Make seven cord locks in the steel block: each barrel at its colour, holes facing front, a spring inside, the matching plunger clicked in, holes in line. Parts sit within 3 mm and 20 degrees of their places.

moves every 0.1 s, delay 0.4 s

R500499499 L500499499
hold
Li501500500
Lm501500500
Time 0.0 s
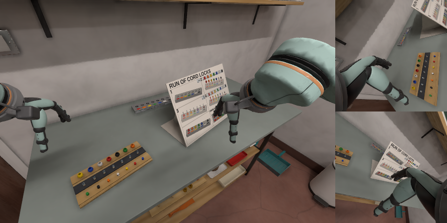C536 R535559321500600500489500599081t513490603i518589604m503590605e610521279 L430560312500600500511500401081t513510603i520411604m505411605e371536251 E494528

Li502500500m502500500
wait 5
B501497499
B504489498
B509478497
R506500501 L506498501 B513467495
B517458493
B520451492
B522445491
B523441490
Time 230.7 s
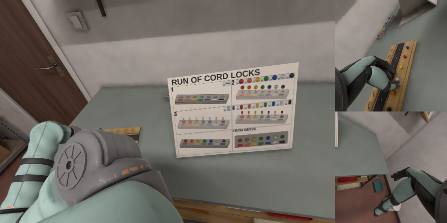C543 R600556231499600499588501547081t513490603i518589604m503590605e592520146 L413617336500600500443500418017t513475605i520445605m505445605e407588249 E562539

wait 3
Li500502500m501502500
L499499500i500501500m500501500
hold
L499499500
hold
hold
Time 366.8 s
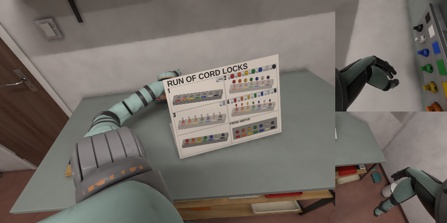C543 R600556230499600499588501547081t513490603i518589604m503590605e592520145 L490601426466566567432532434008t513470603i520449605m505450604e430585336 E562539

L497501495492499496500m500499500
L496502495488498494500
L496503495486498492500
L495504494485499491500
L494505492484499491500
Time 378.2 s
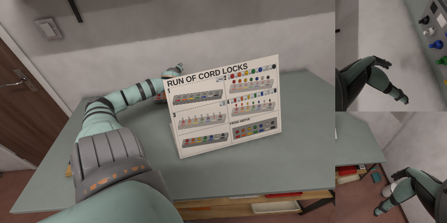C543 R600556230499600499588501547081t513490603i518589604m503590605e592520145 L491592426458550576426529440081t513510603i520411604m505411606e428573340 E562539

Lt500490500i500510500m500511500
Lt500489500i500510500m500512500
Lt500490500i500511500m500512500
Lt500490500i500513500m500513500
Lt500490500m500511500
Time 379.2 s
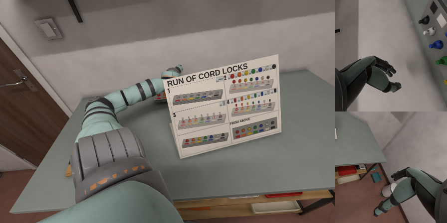C543 R600556230499600499588501547081t513490603i518589604m503590605e592520145 L491592426458550576426529440020t513478605i520445606m505446606e428573340 E562539

Lt500497500i500501500m500502500
Lt500502501i500498501m500499501
Lt500499500i499500500m500501499
L500499498t500500501i500499500m500499500
L501500498t500499500
L502501497499499499500
L503502497495499497500
L504504496491499494500
L505505496487498492500i500501500
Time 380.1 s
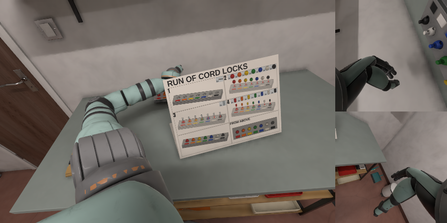C543 R600556230500600499588501547081t513490603i518589604m503590605e592520145 L491592426458550576426529440012t513473605i520448605m505449605e429573340 E562539

L507506495485498490500
L508508495484498489500
L509510494484498490500
L510511493484498490500
L510512493484498490500
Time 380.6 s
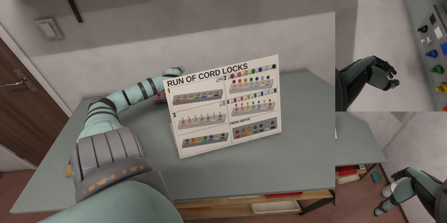C543 R600556230500600499588501547081t513490603i518589604m503590605e592520145 L494596424462565566430526433012t513473604i520448605m505449605e431574342 E562539

L509512494484498489500
L509510494484497489500
L507509495484497490500
L505508497484498490500
L503506498484498489500
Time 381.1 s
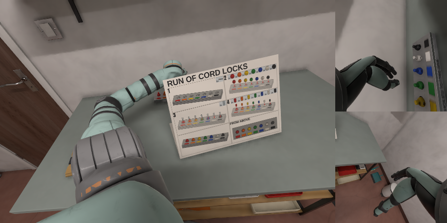C543 R600556230500600499588501547081t513490603i518589604m503590605e591520145 L499603421473586543437519424012t513473604i520449605m505449605e435575343 E562539

L501505499485498490500
L499504500488498492500
L499502500491499494500
hold
L499498499499500499500
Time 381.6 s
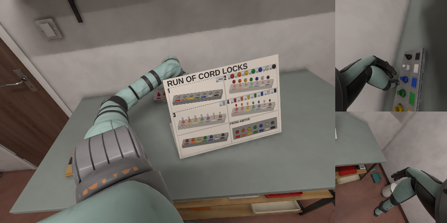C543 R600556230500600499588501547081t513490603i518589604m503590605e591520145 L503609418491599513444506418012t513473604i520449605m505449605e439576345 E562539

hold
hold
L500502498
L500505498501500500500
L500505498
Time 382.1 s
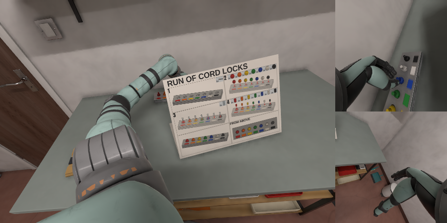C543 R600556230499600499588501547081t513490603i518589604m503590605e591520145 L503611418500600499445500416012t513473604i520449605m505449605e441577345 E562539

L500504498
L499502499
hold
hold
hold
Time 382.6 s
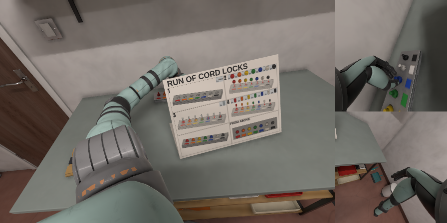C543 R600556230499600499588501547081t513490603i518589604m503590605e591520145 L504614418500600500445500416012t513473604i520449605m505449605e441578345 E562539

Lt500496500i500504500m500505500
hold
Lt500496500i500505500m500505500
Lt500496500i500505500m500505500
Lt500498500i500505500m500505500
Lt500499500i499500500m500500499
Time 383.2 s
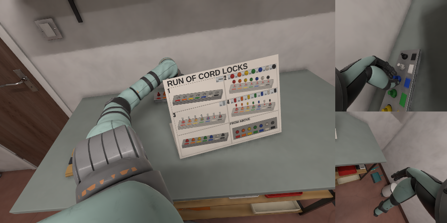C543 R600556230499600499588501547081t513490603i518589604m503590605e591520145 L504614418500600500445500416006t513470604i520451605m505452605e441578345 E562539

Li499499499m500499499
Lt500499499
L500498499500496500500
L500498499500490500500
L500498498501486500500
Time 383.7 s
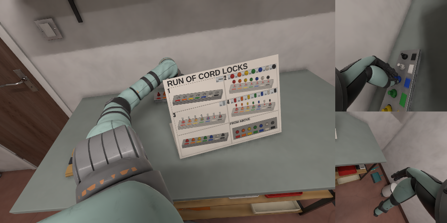C543 R600556230499600499588501547081t513490603i518589604m503590605e591520145 L504614418500600500445500416002t513469605i520454606m505455605e441578345 E562539

L500498498501485500500
L500498499500485500500
L500497499500485500500
L500498498500489500500
L500499498500495500500
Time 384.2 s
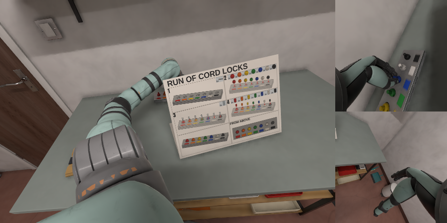C543 R600556230499600499588501547081t513490603i518589604m503590605e591520145 L504615418500600501462501407003t513469604i520453605m505454605e441578345 E562539

L499499499
hold
hold
hold
hold
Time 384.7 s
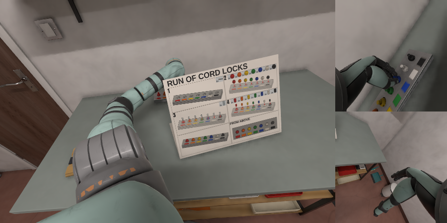C543 R600556230499600499588501547081t513490603i518589604m503590605e591520145 L504615418500600500477500403003t513469604i520453605m505454605e443579345 E562539

hold
Lt500501500i500499500m500499500
Lt500502500i500498500m500498500
Lt500503500i500497500m500497500
Lt500503500m500497500
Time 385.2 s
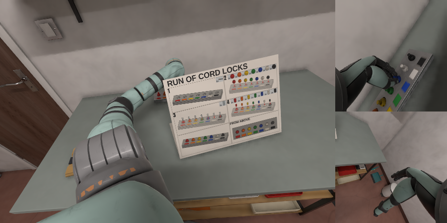C543 R600556230499600499588501547081t513490603i518589604m503590605e591520145 L504615418500600500477500403003t513469604i520453605m505454605e443579345 E562539

Lt500502500i500498500m500496500
hold
L500497498i500499500
L500493498
L499488499
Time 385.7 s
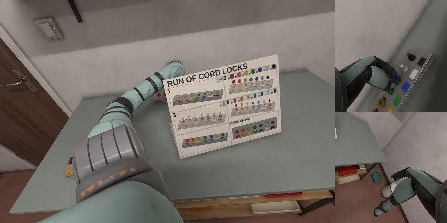C543 R600556230499600499588501547081t513490603i518589604m503590605e591520145 L504615418500600500477500403009t513472604i520450605m505451605e443579345 E562539

L499482499
L500478499
L500481498
L500486498
L499492499
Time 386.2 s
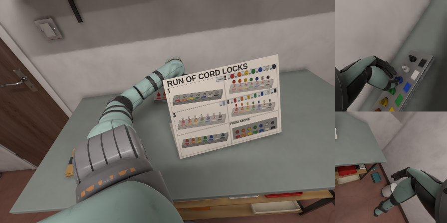C543 R600556230499600499588501547081t513490603i518589604m503590605e591520145 L504611418500600500477500403011t513473604i520449605m505448605e443577346 E562539

hold
hold
hold
Lt500502501i500497501
Lt500510502i500487503m499506495
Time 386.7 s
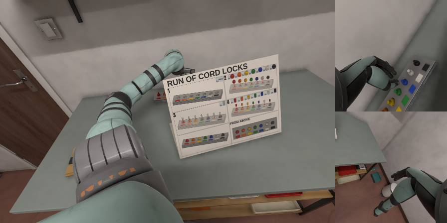C543 R600556230499600499588501547081t513490603i518589604m503590605e591520145 L504605418500600500477500403011t513473604i520449605m505448605e442574347 E562539

Lt500523502i499474502m499515479
Lt500532499i496470499m500515465
Lt500528497i496476496m501507467
Li495487496m501501482
Li496495498m500500494
Lm500499496
Lm500499497
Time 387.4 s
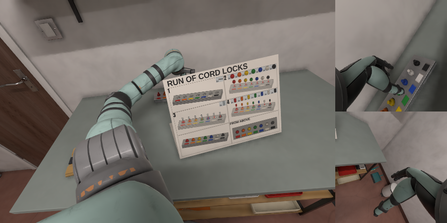C543 R600556230499600499588501547081t513490603i518589604m503590605e591520145 L504605418500600500477500403044t513499606i518419607m505465576e443574347 E562539

L499498499501500501500t500493501i499504501
L499497499503501503500t500491499
L497496499507503506500t500492498i500505501
L495495500510505508500t500494495i500502499
L494494501512506509500t500495494i500500498
